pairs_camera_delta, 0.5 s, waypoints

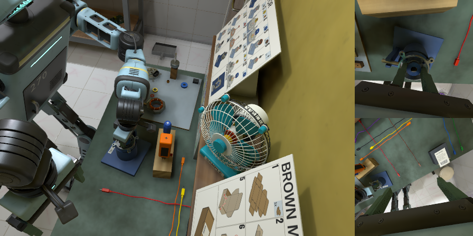R -237 169 495, -9 59 80, -45 69 -56, 110. L -197 85 943, -21 53 82, -36 73 -57, 33. Base. Camera 943, 9 -59 -81

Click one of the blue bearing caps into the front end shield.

R: position x=+0 y=+0 z=+0 | L: position x=-2 y=+1 z=+4 grip=-10
